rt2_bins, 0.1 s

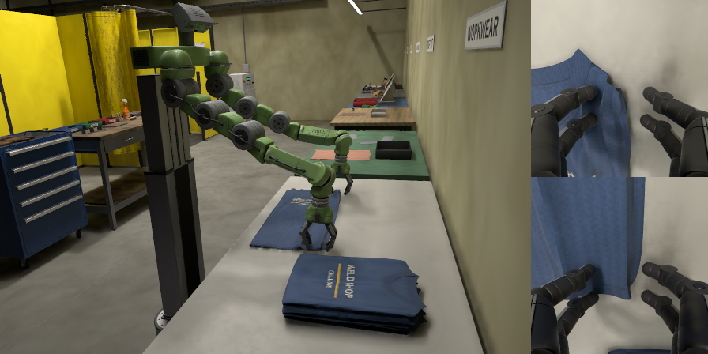R 637 -347 823, -5 0 -100, 100 0 -5, 51, tips 18 -33 146, 18 33 147, -18 34 147, -18 -34 146. L 642 263 821, -6 0 -100, 100 0 -6, 52, tips 18 34 147, 18 -34 146, -18 -34 147, -18 34 147. Base. Camera 849 -1619 1448, -28 92 -28, 96 28 -5

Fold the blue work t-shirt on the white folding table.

0 128 128 128 128 128 128 153 128 128 128 128 128 128 128 128 128 128 128 128 128 128 128 128 128 128 152 128 128 128 128 128 128 128 128 128 128 128 128 128 128 128
